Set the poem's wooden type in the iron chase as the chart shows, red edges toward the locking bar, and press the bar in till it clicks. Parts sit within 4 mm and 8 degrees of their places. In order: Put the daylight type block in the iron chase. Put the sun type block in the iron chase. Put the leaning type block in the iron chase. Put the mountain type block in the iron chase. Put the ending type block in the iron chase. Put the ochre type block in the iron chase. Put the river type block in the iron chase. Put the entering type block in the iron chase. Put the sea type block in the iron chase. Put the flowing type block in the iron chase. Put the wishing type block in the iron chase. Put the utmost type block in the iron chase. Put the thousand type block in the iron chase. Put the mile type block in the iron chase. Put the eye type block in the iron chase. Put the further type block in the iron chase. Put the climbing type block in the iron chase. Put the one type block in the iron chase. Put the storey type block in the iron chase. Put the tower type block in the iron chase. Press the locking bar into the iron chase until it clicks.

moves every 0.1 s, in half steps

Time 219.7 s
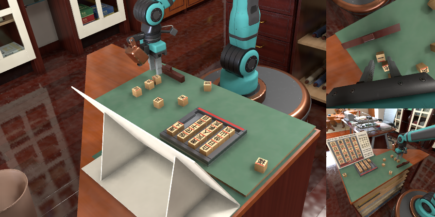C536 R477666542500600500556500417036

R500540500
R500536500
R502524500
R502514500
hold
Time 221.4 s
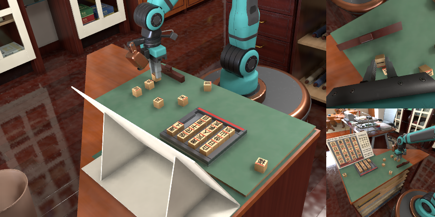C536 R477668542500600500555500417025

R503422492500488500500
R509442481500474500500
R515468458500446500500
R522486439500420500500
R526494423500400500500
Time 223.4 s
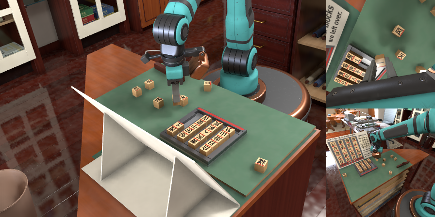C536 R496659483500600500489499599025

R529502417500390500500
R527506419500394500500
R522512435500414500500
R515514456500438500500
R510512477498466500500
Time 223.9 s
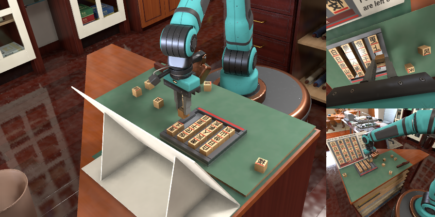C536 R501662469500600501433499574025

hold
R502500498
hold
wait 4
R499496504
hold
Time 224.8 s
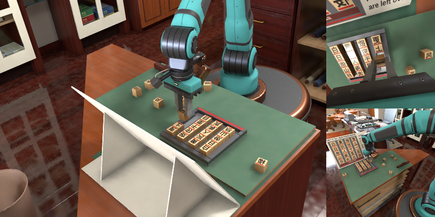C536 R501662468500600500430500571025

hold
hold
hold
R502512500
R502526500
R500538500
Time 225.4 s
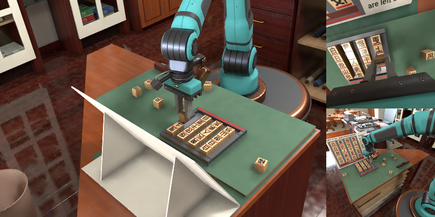C536 R501665468500600500430500571025

R498540500
R498534500
R498526500
R498516500
R498508500500500500514
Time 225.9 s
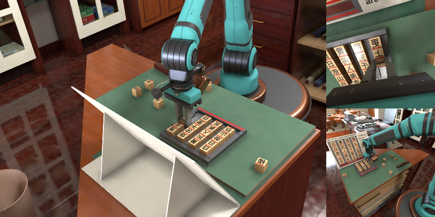C536 R501671467500600500430500571025

R500502502500500500511
hold
hold
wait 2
R500484502
R501472504
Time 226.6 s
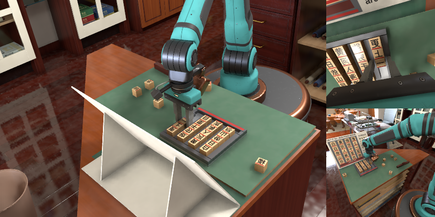C536 R501672467500600500430500571036

R507458517500506500500
R517454537500516500500
R533460576500536500500
R546472610500552500500
R556484636500564500500
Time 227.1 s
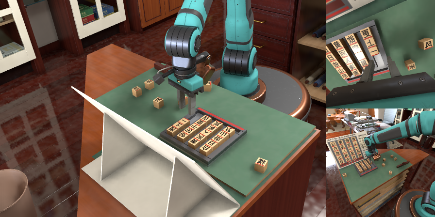C536 R505664477500600500442500582036

R560492647500568500500
R562496649500570500500
R564498650500570500500
R564500650500570498500
R561506643500568498500
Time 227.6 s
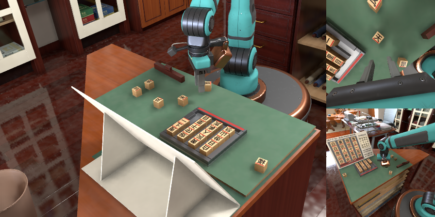C536 R517663507499600500488500599036

R549510617500556498500
R535514584500540500500
R519510547502522500500
R511506522
hold
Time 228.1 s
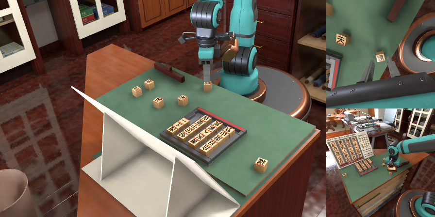C536 R524666523500600500516500599036

hold
hold
R500514500
R498528498
R500538498
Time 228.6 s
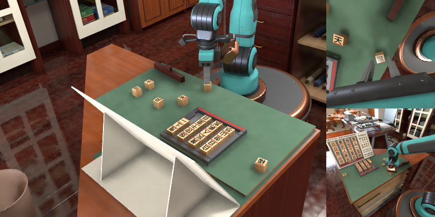C536 R524669523500600501516499599036

R500536500
R502526500
R500516502
R500506500498498500500
hold
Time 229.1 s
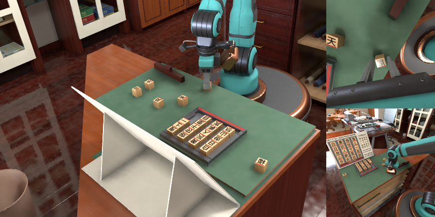C536 R524673523500600500515500599036

hold
R502498502500500500464
hold
hold
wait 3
R502486502
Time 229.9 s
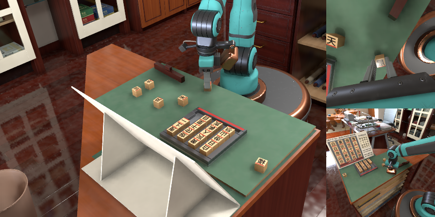C536 R524673523500600500515500599025

R502472502
R500452502
R500438498
R494436485500492500500
R489442468500484500500
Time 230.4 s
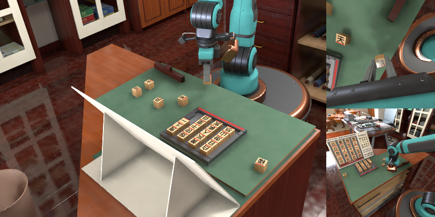C536 R524666523500600500515500599025

R476458434500464500500
R466472404500448500500
R458486380500436500500
R453494371500432500500
R453498369500432500500
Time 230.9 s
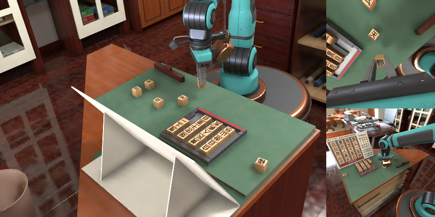C536 R517659504500600500480500598025

R453498369500430502500
R453502369498430502500
R455506374498432502500
R463514397498446500500
R473516427498462500500
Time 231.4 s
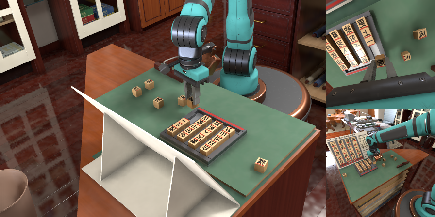C536 R508660477500600501437500578025

R486512461498478500500
hold
hold
hold
hold
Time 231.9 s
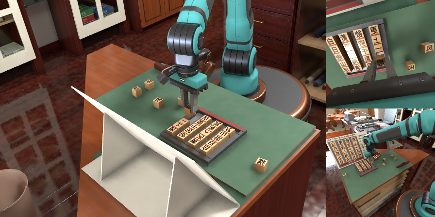C536 R506662472500600500430500571025

R500512502
R500526502500498500500
R500538502
R500540500
R500534500
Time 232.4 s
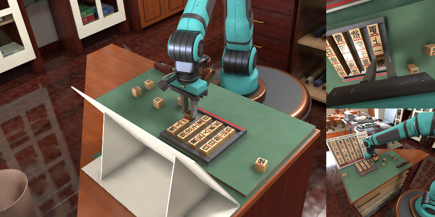C536 R506668472500600500429500570025

R498526500
R498516500
R498508500500500500515
R500502502500500500511
hold
hold
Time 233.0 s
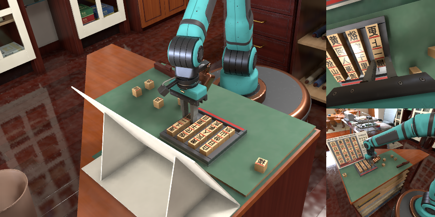C536 R505671472500600500429500570025

hold
hold
hold
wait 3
R502484502
R502472500
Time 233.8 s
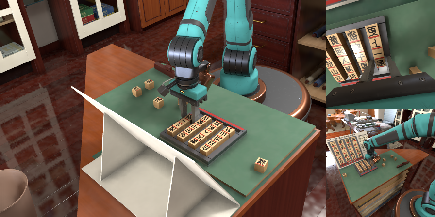C536 R505671472500600500429500570036

R512458490
R524454473500498502500
R549460445500494500500
R571474418500492500500
R587486398500490500500
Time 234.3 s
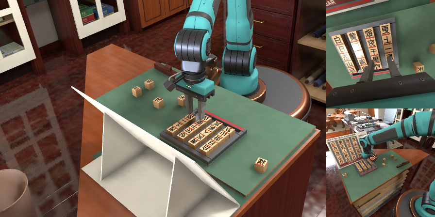C536 R511664465500600500427500569036

R596494391500490500500
R598496390498488500500
R598496390498488500500
R598496390498488500500
R598498390498488498500
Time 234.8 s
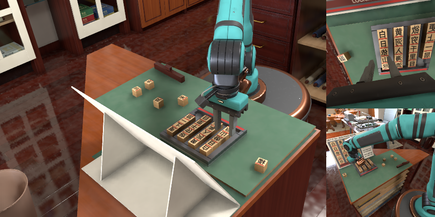C536 R531663442499600500422499563036

R596502389498488498500
R593506393498490498500
R576510413500492500500
R556512438500494500500
R531508468
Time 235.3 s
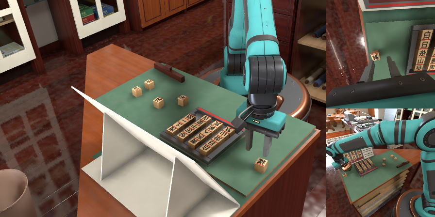C536 R547665423500600501419499558036

R512504488
hold
hold
R500514498
R500528498
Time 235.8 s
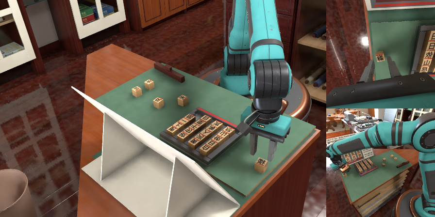C536 R550667420500600500418500557036

R500538498
R500536500
R502524502
R502514502
hold
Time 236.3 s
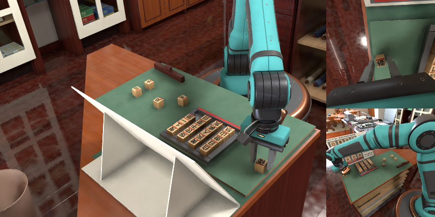C536 R550673419500600500418500557036

hold
R500498502498500500464
hold
hold
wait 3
R502484502
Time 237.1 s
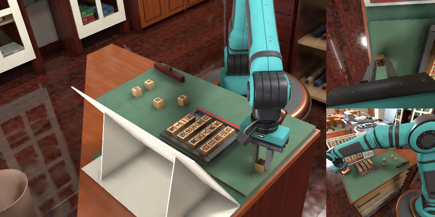C536 R550674419500600500418500557025

R502472502
R502450502
R499436504500502500500
R495432509500512500500
R489440517500526500500
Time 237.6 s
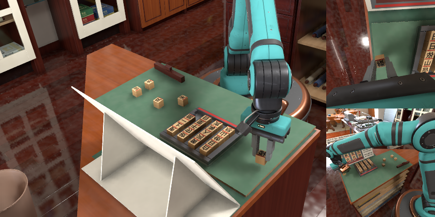C536 R550665420500600500419500558025

R478456535500554500500
R468472552500580500500
R458484564500600500500
R455492568500608500500
R455496568500608500500
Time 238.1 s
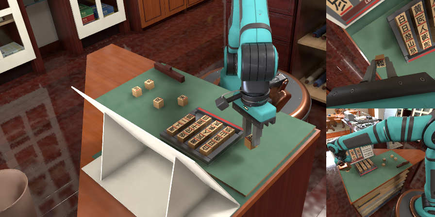C536 R543659429500600500460500592025

R457496568500608500500
R455496568500608500500
R457496568500610500500
R455496568500610500500
R455496568500610500500
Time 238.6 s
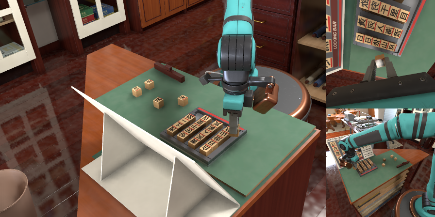C536 R534659442500600500536500593025

R455496568500610500500
R455496568500610500500
R457498568500610500500
R457496568500608500500
R457498568500608502500
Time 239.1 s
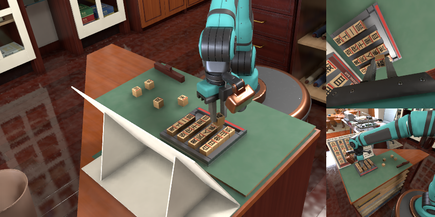C536 R525659456501600500591499541025

R455496568500608502500
R455498568500610502500
R455498568500610500500
R457502568500610500500
R457506566500606500500
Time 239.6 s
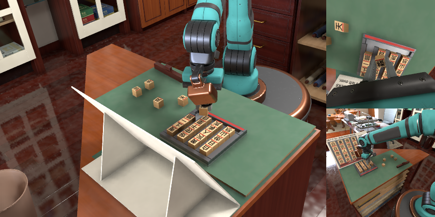C536 R515660469501600500594499465025

R465510555502586500500
R475514541502562500500
R486512522502534500500
hold
hold
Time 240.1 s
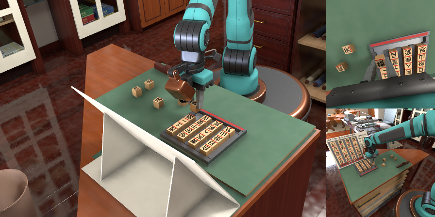C536 R510662477501600501571500429025

hold
hold
R502512502
R502526502498502502500
R500538502
R498540500
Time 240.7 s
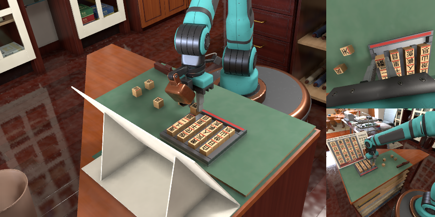C536 R510666477500600500570500428025

R498534500500500500500
R498528500
R500518500
R500508502500500500515
R500502502500500500511
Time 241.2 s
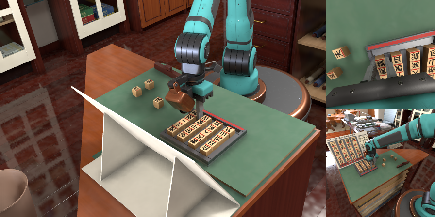C536 R510672476500600500570500428025

hold
hold
hold
hold
R500484502
R499472504
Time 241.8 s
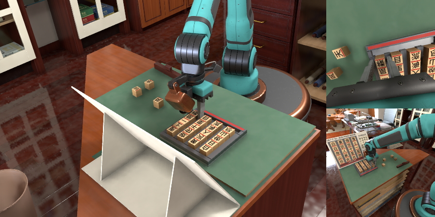C536 R510671476500600501570500428036

R497458518498492500500
R492452537500482500500
R482454574500460500500
R471460609500442500500
R465474636500428500500
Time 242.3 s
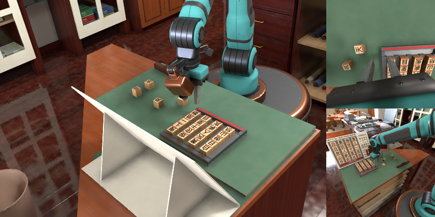C536 R507663489500600500584500446036

R464484644500424500500
R463494646500422500500
R463498646500422500500
R461498646500422500500
R461498646502422502500
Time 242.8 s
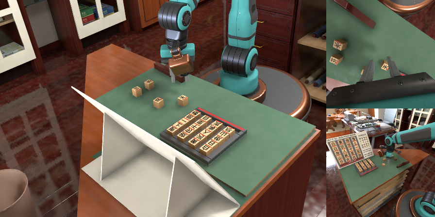C536 R499662518501600499600499498036

R461498646502422502500
R463498648502422502500
R463500648502422500500
R464502642502426500500
R470504617502438500500
